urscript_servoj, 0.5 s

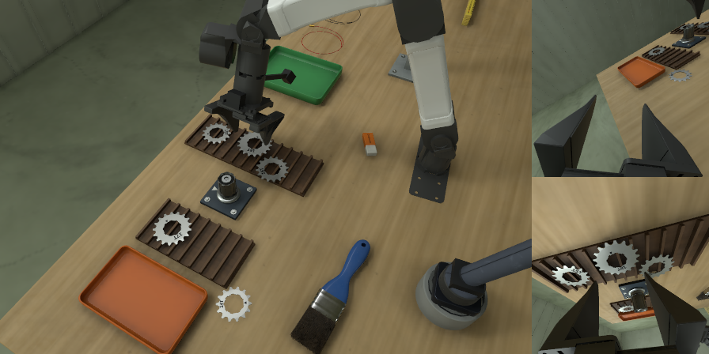R joints 12 24 90 59 69 -66, 436 -195 55, 4 38 -92, -98 17 3, 75. L joints -62 -13 160 22 15 67, 282 344 108, 88 -41 -26, -48 -69 -55, 75. Camera 188 340 665, 23 -57 -79, -93 -37 -1
servoj([0.2099, 0.4213, 1.5622, 1.0326, 1.2007, -1.1558]) # right
rq_move(0) # right
servoj([-1.0814, -0.2288, 2.7934, 0.3783, 0.2651, 1.1759]) # left
rq_move(0) # left

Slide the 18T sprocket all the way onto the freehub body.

servoj([0.2374, 0.3721, 1.6210, 0.9038, 1.3282, -0.7827]) # right
